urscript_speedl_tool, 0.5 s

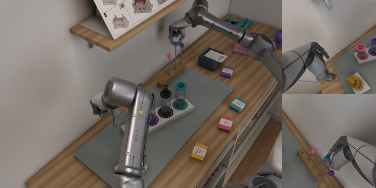R 141 841 1265, 0 100 0, -94 0 34, 4, tips 16 37 134, 17 67 135, 7 47 71, -11 45 62. L -162 739 656, 0 100 0, 71 0 -70, 41, tips 12 -12 134, 16 -90 136, 7 -47 80, -11 -43 71. Base. Camera 1084, -4 69 72, 100 6 0

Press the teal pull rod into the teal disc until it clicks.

speedl(in_tool([0.074, -0.131, -0.071, 0.00, 0.00, 0.00]), a=5) # right
rq_move(255) # right
set_thumb([0.000, 0.000, 0.000]) # right
set_index([0.000, 0.000, 0.000]) # right
set_middle([0.000, 0.003, -0.004]) # right
set_ring([0.000, 0.002, -0.002]) # right
speedl(in_tool([0.001, 0.001, -0.001, 0.00, 0.00, 0.00]), a=5) # left
rq_move(155) # left
set_thumb([0.000, 0.000, 0.000]) # left
set_index([0.000, 0.000, 0.000]) # left
set_middle([0.000, 0.000, 0.000]) # left
set_ring([0.000, 0.000, 0.000]) # left
set_base([0.000, 0.000, 0.000])
